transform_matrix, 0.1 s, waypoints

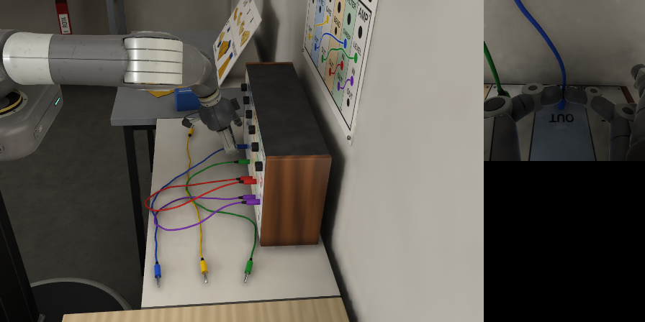R 586 275 44, 36 11 -93, -11 99 7, 1, tips 0 -14 158, 30 97 175, 0 10 161, -30 107 171. Camera 563 -949 835, 3 82 -57, 100 -2 3
matrix: -0.925 -0.107 0.364 0.586 -0.073 0.992 0.107 0.275 -0.372 0.072 -0.925 0.044; gripper: 0.001; thumb: 0.000 -0.014 0.158; index: 0.030 0.097 0.175; middle: 0.000 0.010 0.161; ring: -0.030 0.107 0.171

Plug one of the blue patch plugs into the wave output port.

matrix: -0.924 -0.109 0.367 0.584 -0.074 0.991 0.107 0.274 -0.375 0.072 -0.924 0.047; gripper: 0.038; thumb: 0.000 -0.034 0.159; index: 0.030 0.117 0.163; middle: 0.000 0.032 0.160; ring: -0.030 0.120 0.161
